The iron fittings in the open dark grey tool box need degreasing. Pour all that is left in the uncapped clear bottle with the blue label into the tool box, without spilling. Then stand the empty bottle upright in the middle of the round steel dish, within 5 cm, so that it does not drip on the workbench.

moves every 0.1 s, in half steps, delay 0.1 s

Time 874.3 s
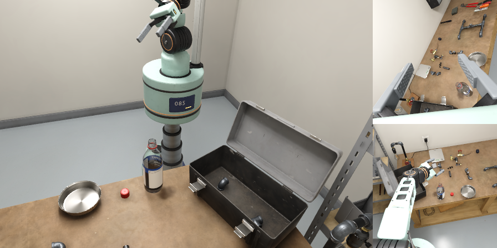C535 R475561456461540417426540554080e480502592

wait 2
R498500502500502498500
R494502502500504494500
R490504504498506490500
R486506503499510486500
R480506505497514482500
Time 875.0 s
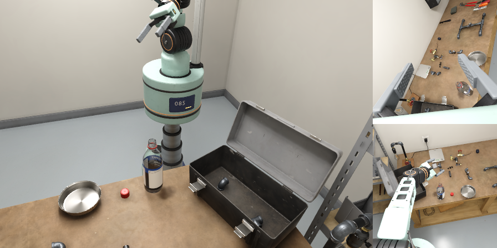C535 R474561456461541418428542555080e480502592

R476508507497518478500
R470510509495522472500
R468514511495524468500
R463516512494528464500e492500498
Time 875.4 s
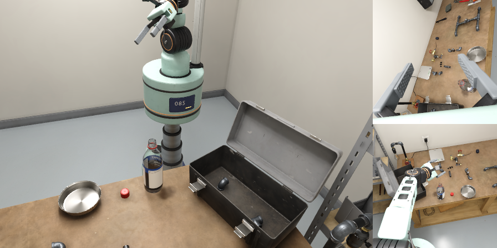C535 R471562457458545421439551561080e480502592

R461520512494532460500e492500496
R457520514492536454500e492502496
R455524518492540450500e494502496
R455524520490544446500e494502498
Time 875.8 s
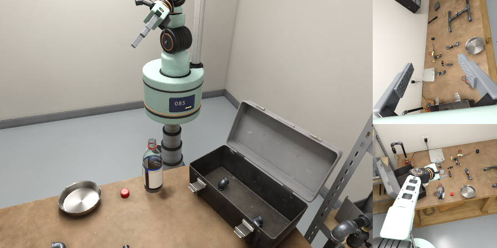C535 R466565458456550425459563566080e479502591

R455526522488548443500e494500496
R455526522487552439500e494500496
R455530524487556437500e494500496
R457530526485560433500e494502496
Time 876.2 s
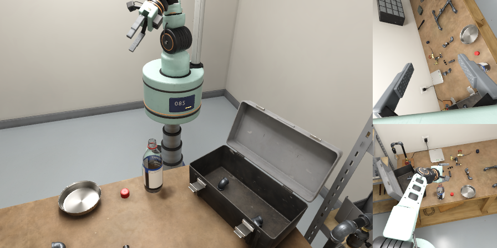C535 R458569462455560434500574567080e478502591

R461530526485564429500e494502496
R463528526483568427500e492502496
R467528527481572425500e492500496
R469526525481576423500e492500496
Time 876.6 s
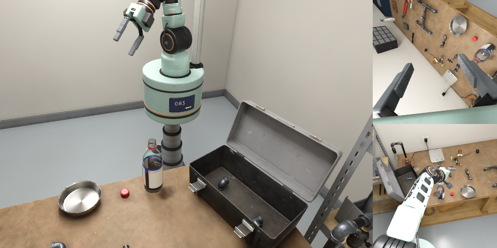C535 R452574466459571443548570553080e477502590

R473524525479580421500e492500496
R475520521479582419500e492502496
R481518519479584417500e492502496
R483518519481586417500e494502496
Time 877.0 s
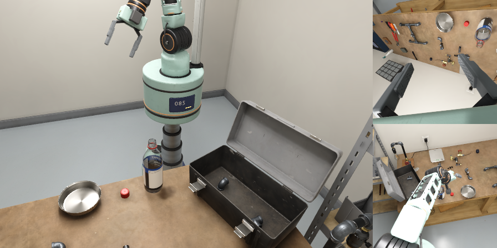C535 R448578469468581450588545517080e476502589

R489524522485588417500e496500494
R499534528491586418500e498500490
R510548536499584418500
R522560547509580420500
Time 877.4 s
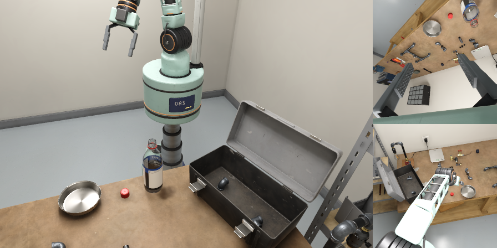C535 R446581472481587454597509477080e476502589

R534566553515576421500e515498479
R544566556519572423500e521496475
R538558548515560435500e531496473
R501536522503520480500e537494476
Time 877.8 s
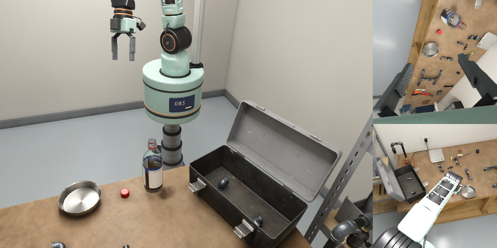C535 R450591479502593463576474440080e477502586

R457506486490468536500e539496480
R422472453482422583500e537496486
R411444428483394611500e533498487
R418422410485382625500e528498489
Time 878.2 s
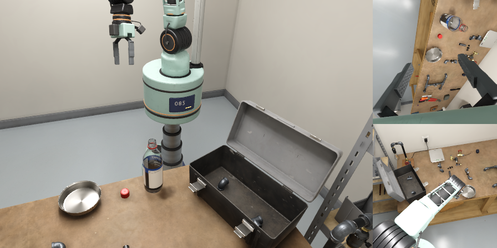C535 R446593479497592460583480448080e484501582

R434404397490378632500e527498487
R457392388494376634500e525498487
R481384381498376636500e523498485
R507380378502376638500e521500483
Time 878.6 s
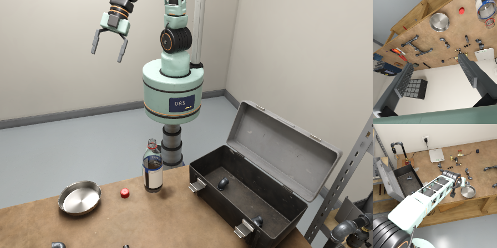C535 R436582466471580447594533499080e487501581

R535382377506378640500
R561384380506380642500
R585394385506382640500
R607406394506384640500
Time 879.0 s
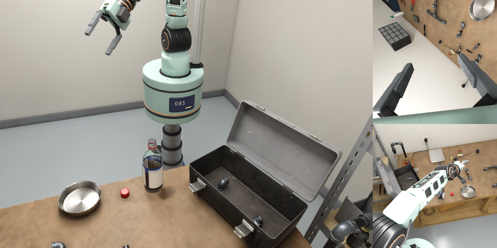C535 R440562446464553423522585548080e490501577

R624418405504388638500
R640434418502390636500
R651448432498392634500e505502478
R658464447496394632500e501502478
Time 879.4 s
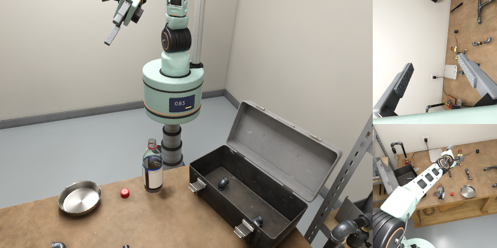C535 R458550432483535408436568537080e493501574

R664478463492394632500e495502480
R677488475488384640500e495504478
R685502490484380641500e493504478
R676518507480384631500e493504478
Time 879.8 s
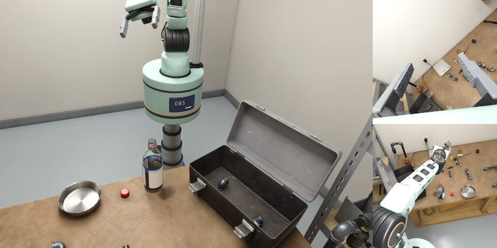C535 R480546426511531405401514493080e492502571

R651530524479394615500e493504480
R633536538478398603500e493504482
R618542549476400595500e491504482
R602550554476404587500e489504482
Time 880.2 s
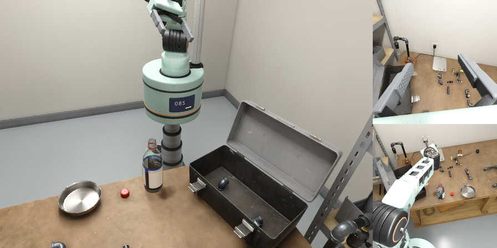C535 R504551429542538417430455444080e491502568

R578560557481410575500e485504477
R544572552490426558500e479506471
R508586540501446534500e472510463
R471600523514474511500e462514452
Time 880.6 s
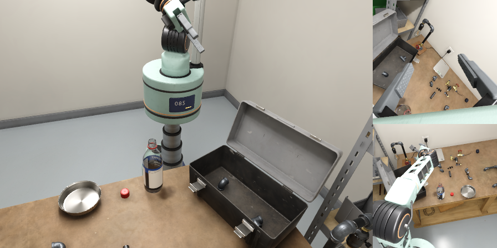C535 R515560437558551436482431430080e488503565

R440612507526498489500e452518446
R418618499537520476500e444520444
R408618496541534466500e440524443
R404614496544542462500e438526449
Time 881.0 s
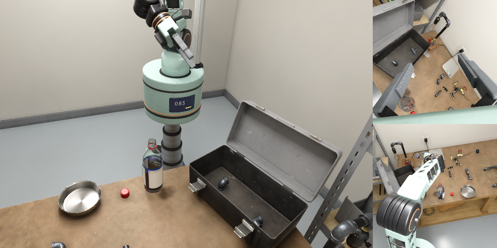C535 R509574438562556444485439422080e483505559

R406608500542544460500e440526453
R412602504540542462500e442526460
R420594507536540463500e443526466
R428586509533538465500e447526472
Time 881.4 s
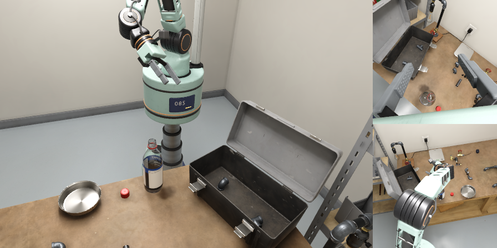C535 R493593438561556443454466418080e472510550

R437576511529534469500e451524476
R445566512527532473500e457520480
R451558512523528477500e461518484
R457550512519524479500
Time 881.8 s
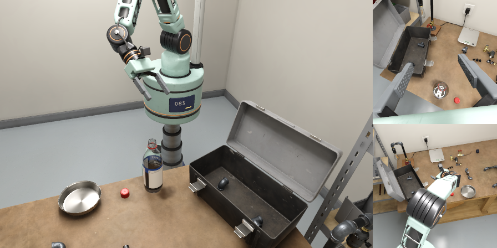C535 R484605439559555441436488424080e465513547

R465542513517520483500
R472534511513516485500
R480524507510512488500
R486516505506508492500
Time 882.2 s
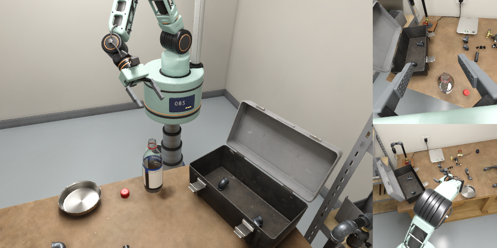C535 R479611441558554440428499430080e462515545

R492510504
hold
hold
hold
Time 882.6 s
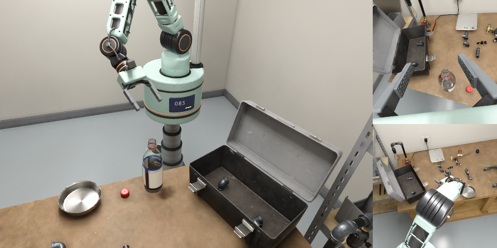C535 R477613441558554439426504433080e460515545

R496508502500498498500
R490520504496496496500
R478544507492490492500
R466566509489486486500e420560463
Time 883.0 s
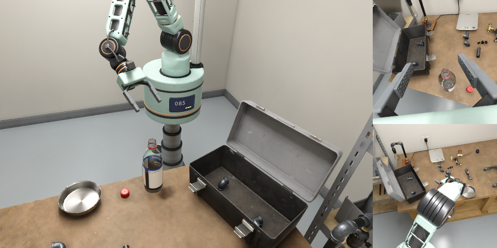C535 R476614442559553439427504432080e459516544

R456592510485480479500e390590449
R449612512481476475500e370618440
R447626514479472473500e365642436
R449634514477472473500e370662438
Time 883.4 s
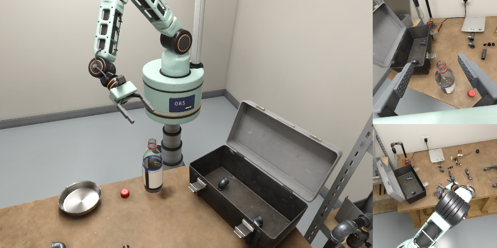C535 R469630443572540443436506423080e440532535

R453638514477470471500e380678441
R457640512477470471500e396692446
R464640510477470471500
R468636509479472471500
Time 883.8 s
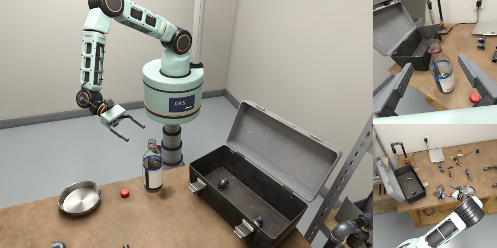C535 R462651445585522452450504414080e423560526

R476622507481474475500
R482604507483478479500
R490578506487484485500
R494554504490490490500
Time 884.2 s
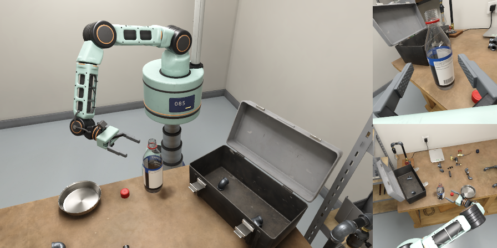C535 R459668446592507462462501408080e418586520

R498532502
hold
hold
hold
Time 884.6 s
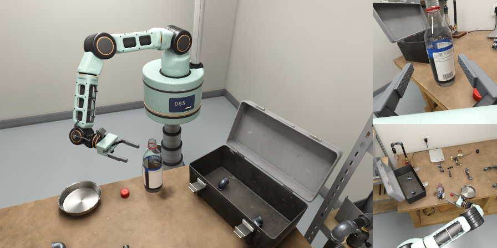C535 R458672446593504464464500407080e417592519

hold
R508502496
R518508489
R539516476500498498500
R554522462
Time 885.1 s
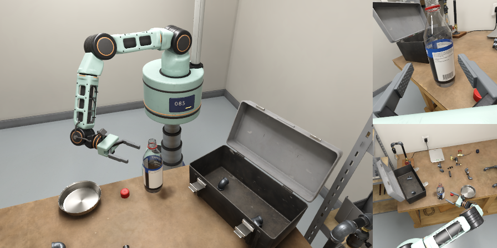C535 R460673445593504464464500407080e418593519

R564524457
R568522459
R566518465
R565514471
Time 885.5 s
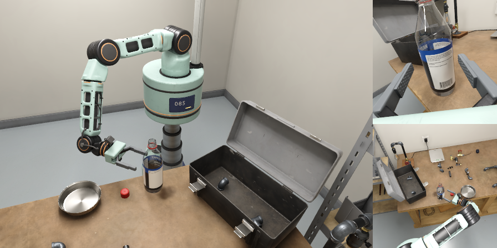C535 R469676439594503465465500406080e422597514

R565514475
R567510477
R563508477
R559504478
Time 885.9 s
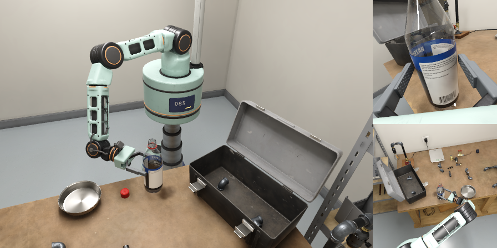C535 R479679435593503465465500407080e426599510

R547502482e512508489
R535500487e510504490
Re504502496
hold
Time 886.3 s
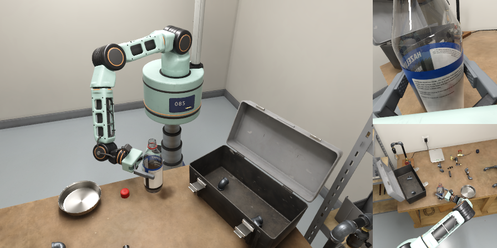C535 R486679432593503465465500407080e428600508

hold
R502500500500500500494
hold
hold
hold
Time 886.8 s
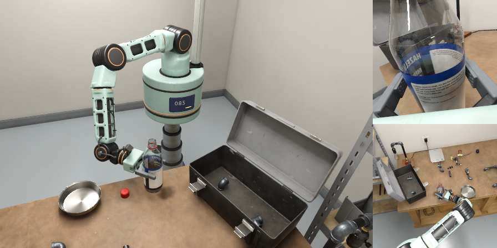C535 R487679432593503465465500407077e429600508

hold
R500498502500500500497
hold
R500500502500500500492
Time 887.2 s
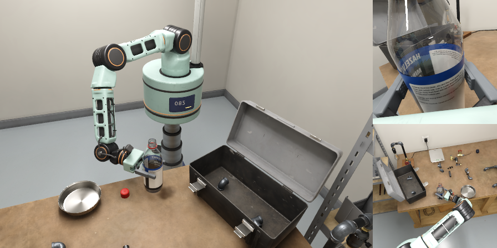C535 R487679432593503465464500407073e429600507

hold
hold
hold
hold
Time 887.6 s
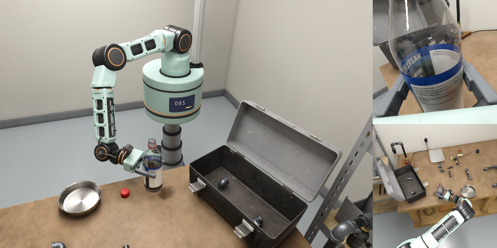C535 R487679432593503464464500407069e429600508

hold
R500488502500500500508
R500476502
R502448502
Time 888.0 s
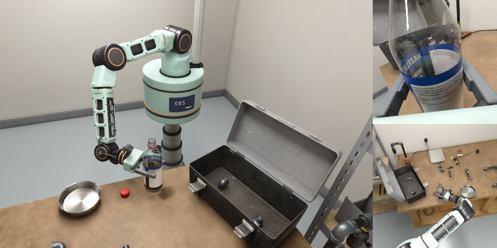C535 R487679432593503465464500407069e429599508

R508420502500498500500
R524392507500492500500
R541378516504482500500
R559384525510472496500
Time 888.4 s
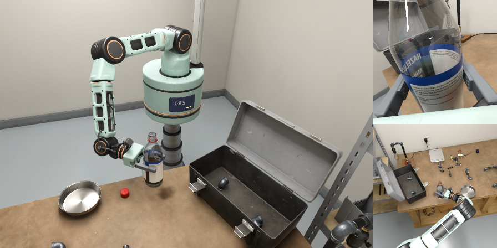C535 R488667432594503466466501406070e429587509

R571400531520464495500
R577422533526460493500
R579438535532458495500e553468470
R581452535534458495500
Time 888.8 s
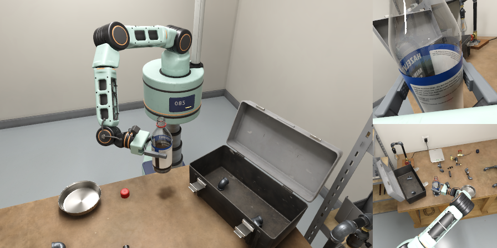C535 R498653437599504483483511402070e437577506

R585462536534458497500
R586470538534458499500
R590476538536458504500
R592482540536458506500
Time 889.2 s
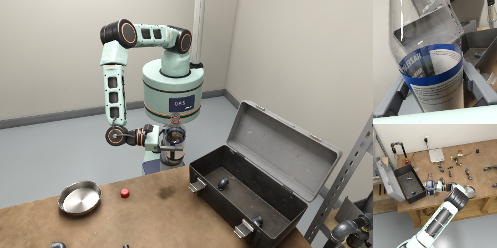C535 R511647442600503506505529404070e446575500

R592486538538460506500
R594492538538460508500
R596496538540462510500
R598502538539464514500
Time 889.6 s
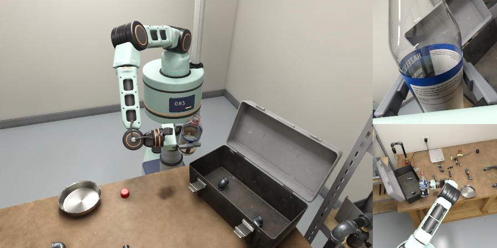C535 R525645448596503528523547415070e458575494

R600508538541468516500
R597516536541472518500
R593524534543476520500
R581528527539482520500
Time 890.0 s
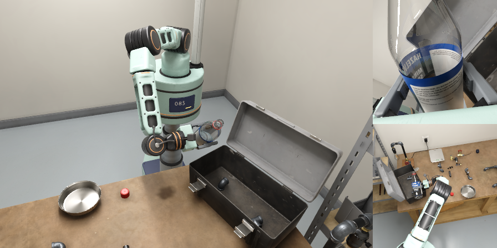C535 R538646452590503543531564429070e468577491

R567528523535488518500
R547524516527494515500
R532518511520498511500
hold
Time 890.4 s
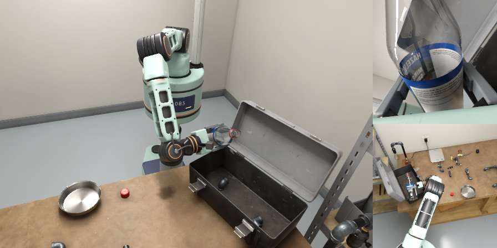C535 R549651456586502551530578446070e477581488

hold
hold
hold
R500498500
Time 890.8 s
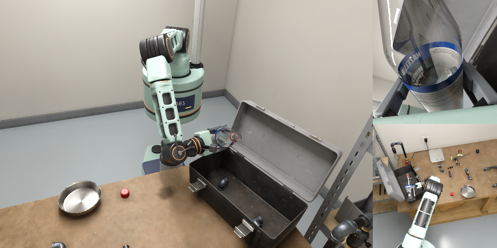C535 R552652457586502551528582449070e479582487

hold
R500500502504498502500
R498506506508498506500
R494514512518496511500
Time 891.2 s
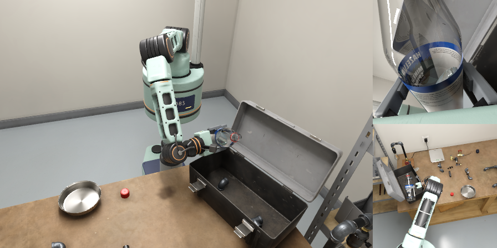C535 R552652457586502551528582450070e479582487

R491522518527492517500
R491524522535488521500
R491524522539484524500
R493520522541484526500
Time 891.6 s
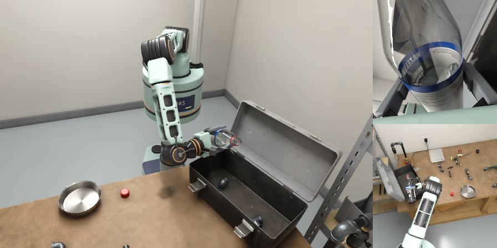C535 R550656459584502555522590462070e482585486

R493516518541488526500e516522495
R493512516537492524500
R496508510531496521500
R496506508525498517500
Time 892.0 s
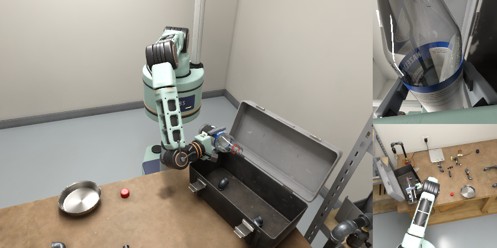C535 R550658461580501560513597481070e484587486

R498502506521500513500
R498502504518500511500
R498500504514500509500
R498500502512500508500
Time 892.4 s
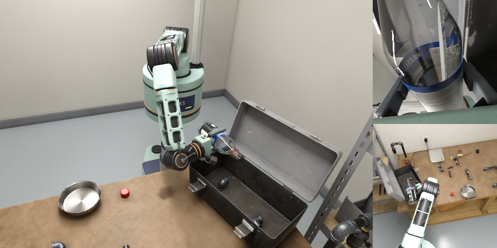C535 R549659462579500561505600493070e485588486

R500498502510500508500
R500498502510500506500
R500498502510500506500
R500498502510500506500
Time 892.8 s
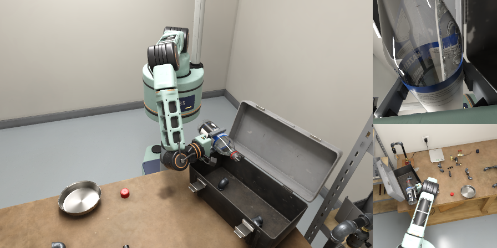C535 R549659463579500561501600499070e486588485

R500498502508500506500
R500498502508500506500
R500498500508500506500
R500498500508500506500
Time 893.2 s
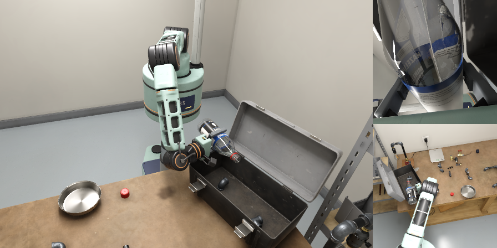C535 R549659463579500561498600503070e486588485

R500498500508500506500
R500498500508500506500
R500498500510500506500
R500498500510500504500
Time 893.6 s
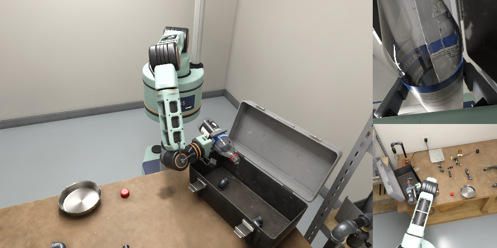C535 R549659463579500561494600507070e487588485

R500496500510500504500
R500496500508500504500
R500496500508500506500
R500498500508500506500
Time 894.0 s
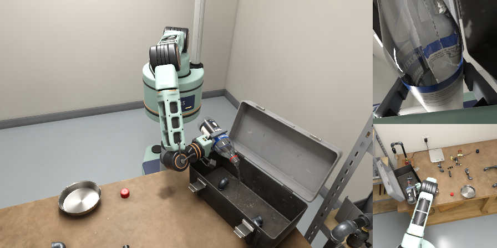C535 R549659462579499561492599512070e487588485

R500498500510500508500
R502498500512500508500
R502496498512500508500
R502496498514500509500
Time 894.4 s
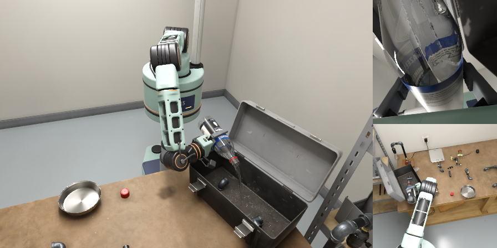C535 R549659462579499561487598518070e488588485

R502494496516500511500
R504494496517500513500
R506492494521500515500
R508490490525500519500
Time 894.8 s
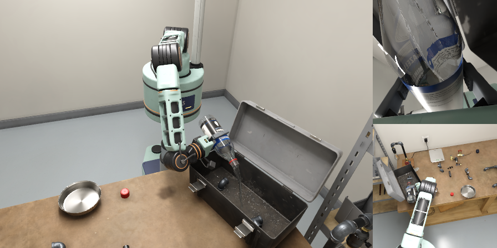C535 R549659462579499561483595525070e489588485

R509486486531500521500
R511484482535500525500
R515480481539500528500
R515482481535500525500
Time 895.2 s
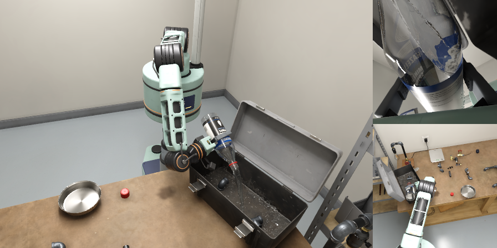C535 R551657459580498560471587540070e492588485

R513484485529500519500
R508490488519500513500
hold
hold
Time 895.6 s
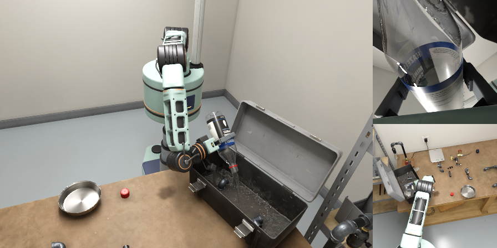C535 R553655457580498560463577552070e493588485

hold
R500498500
hold
hold
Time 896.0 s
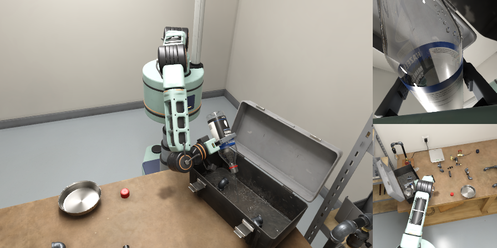C535 R553654457580497560462575554069e494588485

hold
hold
hold
R500498502
